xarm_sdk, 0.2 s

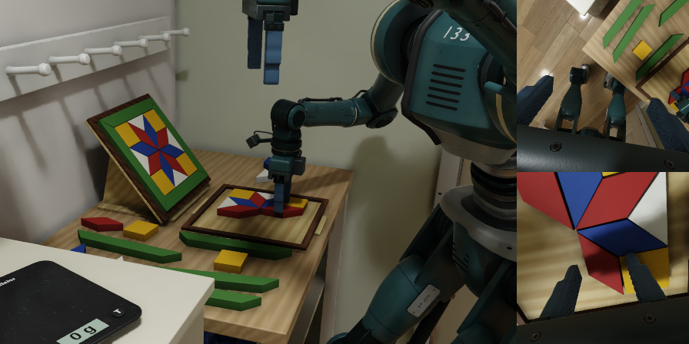R 276 -324 38, 1 0 -100, -47 -88 -1, 53. L 415 38 415, 0 0 -100, 0 -100 0, 110. Base. Camera 597 877 567, -20 -92 -35, -98 20 4
right.set_servo_cartesian([275.9, -323.6, 37.7, -179.6, -0.6, -28.1])
right.set_gripper_position(410)
left.set_servo_cartesian([414.7, 38.1, 414.6, -180.0, 0.0, 0.0])
left.set_gripper_position(850)
base.move(0.0, 0.0, 0.0)

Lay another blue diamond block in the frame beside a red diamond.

right.set_servo_cartesian([275.2, -325.7, 45.7, -179.6, -0.6, -28.6])
base.move(-0.1, -0.2, 0.0)
